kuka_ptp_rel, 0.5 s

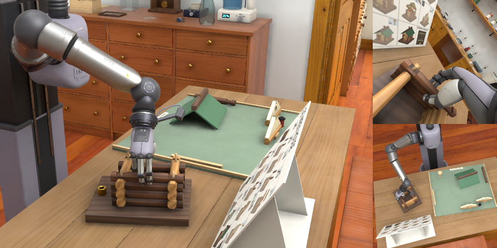R joints 131 46 24 91 -100 -67 112, 537 -377 103, 2 0 -100, 30 -95 0, 26, tips 13 19 105, 21 58 105, 5 58 105, -9 36 48. Torso joints 732. Base. Camera 975 -1259 643, -34 86 -38, 93 37 2

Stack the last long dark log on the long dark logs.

PTP_REL {A1 2.10, A2 0.48, A3 0.50, A4 0.28, A5 0.84, A6 -1.76, A7 -1.68}
GRIP(27.3)
SET_index({index_x -1.0, index_y -0.2, index_z 0.0})
SET_middle({middle_x 0.0, middle_y 1.4, middle_z -0.1})
SET_ring({ring_x 0.1, ring_y -1.2, ring_z 4.7})
